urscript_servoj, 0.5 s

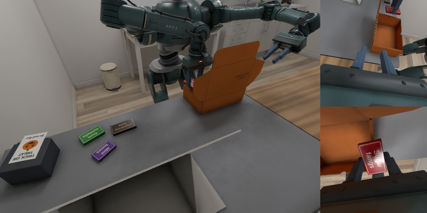R joints 116 35 -114 113 106 -75 65, 401 -128 126, -1 -2 -100, 11 -99 1, 49. L joints 96 62 -95 89 145 -68 -75, 490 203 197, -1 -82 -57, -100 2 -1, 34. Torso joints 377. Base. Camera 903 -503 489, -72 30 -63, 42 91 -5
servoj([2.0216, 0.6184, -1.9948, 1.9769, 1.8583, -1.3156, 1.1333]) # right
rq_move(141) # right
servoj([1.6705, 1.0743, -1.6665, 1.5455, 2.5345, -1.1924, -1.3173]) # left
rq_move(176) # left
set_torso([0.377])
set_base([0.000, 0.000, 0.0000])

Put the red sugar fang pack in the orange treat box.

servoj([1.9519, 0.2411, -1.9276, 1.7362, 1.9079, -1.2785, 1.3640]) # right
rq_move(155) # right
servoj([1.6697, 1.0747, -1.6667, 1.5463, 2.5346, -1.1913, -1.3180]) # left
set_base([0.000, 0.000, 0.0004])
